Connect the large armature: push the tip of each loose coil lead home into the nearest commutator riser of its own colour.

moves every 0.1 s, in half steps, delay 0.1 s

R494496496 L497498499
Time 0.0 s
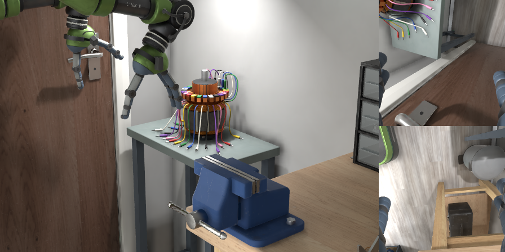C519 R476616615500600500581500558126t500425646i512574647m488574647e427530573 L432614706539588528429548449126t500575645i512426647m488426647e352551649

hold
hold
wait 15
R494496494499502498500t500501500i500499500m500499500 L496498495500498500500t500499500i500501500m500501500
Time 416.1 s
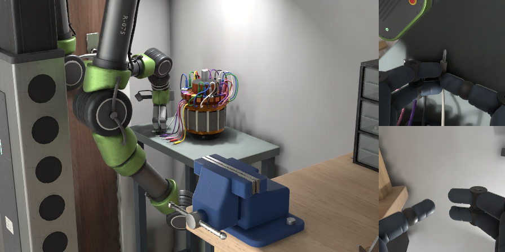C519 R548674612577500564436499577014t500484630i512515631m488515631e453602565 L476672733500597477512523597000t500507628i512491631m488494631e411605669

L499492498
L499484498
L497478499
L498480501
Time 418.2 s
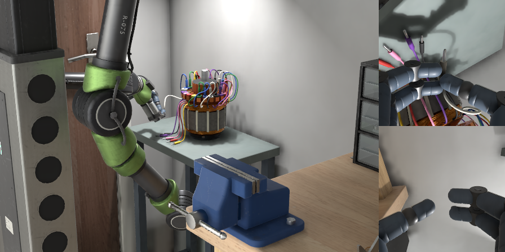C519 R548673612577500564436499577014t500484630i512515631m488515631e453602565 L476654728555574538494458591000t500507628i512491631m488495631e377596647

L512436492491498433500
L515438495485498433500t500486490i500514491m500512491
L521438499479498435500t500488492i500512493m500511493
L524440502475500437500
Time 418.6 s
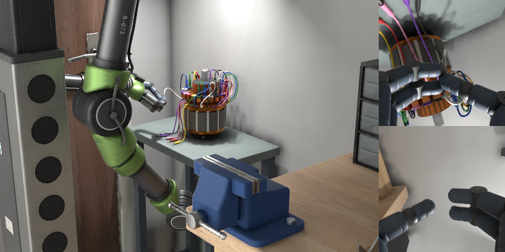C519 R548673612577500564436499577014t500484630i512515631m488515631e453602565 L478644726579549536480465591000t500507628i512491631m488495631e374593640

L531440508471500436500
L535442515472500438500
L542446521476502445500
L545452524487504456500
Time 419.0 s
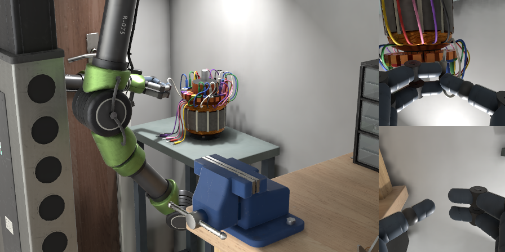C519 R548673612577500564436499577014t500484630i512515631m488515631e453602565 L483634727591526531471486595000t500507628i512491631m488495631e378594637

L550468514496510470500
L552482503504512482500
L539494497
L520498495503506497500
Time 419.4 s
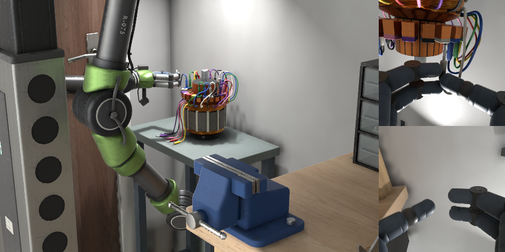C519 R548673612577500564436499577014t500484630i512515631m488515631e453601565 L492626730597504526474500597000t500507628i512491631m488495631e383597642

hold
L499500498
hold
hold
